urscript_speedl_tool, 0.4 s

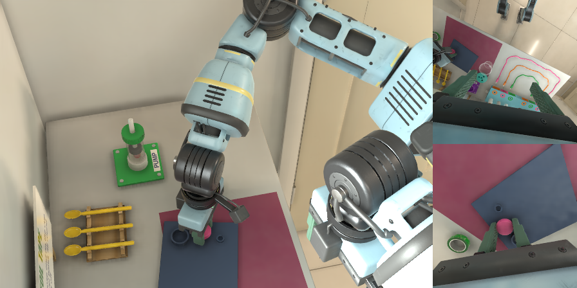R -32 1064 631, 0 100 -1, -37 -1 -93, 30. L 153 720 370, 0 100 0, 41 0 -91, 110. Base. Camera 1087, 0 78 62, 100 1 0

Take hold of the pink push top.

speedl(in_tool([0.000, 0.000, -0.030, 0.00, 0.00, 0.00]), a=5) # right
rq_move(208) # right
speedl(in_tool([0.000, 0.000, 0.000, 0.00, 0.00, 0.00]), a=5) # left
rq_move(0) # left
set_base([0.000, 0.000, 0.000])
